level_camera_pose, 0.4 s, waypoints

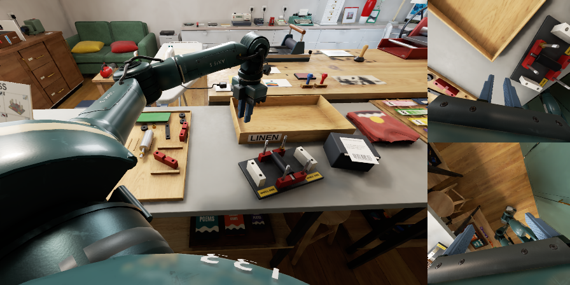R 463 235 -105, -1 100 -1, -16 -1 -99, 110. L 102 337 503, -1 100 -1, 52 -1 -85, 22. Base. Head 41 42. Camera 1328, 0 67 74, 100 0 0
R616559224499600499484499401110 L525584376499600499552499415022 B500500500 E500500

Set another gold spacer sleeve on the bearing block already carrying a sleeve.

L487592389498600499570500429022
